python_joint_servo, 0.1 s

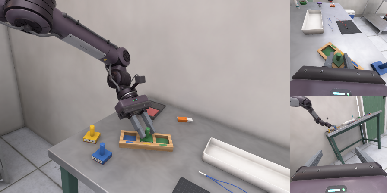R joints 2 66 -57 113 -1 35 -133, 340 -67 796, 28 96 -7, 92 -29 -27, 110. L joints 94 43 129 52 78 -25 -23, 527 633 841, 81 -17 -56, -20 -98 1, 32. Torso joints 652. Camera 774 227 1176, -51 76 -41, 79 60 12
right.servo_j([0.034, 1.156, -0.988, 1.970, -0.020, 0.604, -2.318])
right.gripper.move(0.110)
left.servo_j([1.642, 0.742, 2.259, 0.916, 1.360, -0.439, -0.407])
left.gripper.move(0.032)
torso.move(0.652)

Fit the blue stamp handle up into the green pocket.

left.servo_j([1.654, 0.740, 2.246, 0.930, 1.371, -0.439, -0.416])
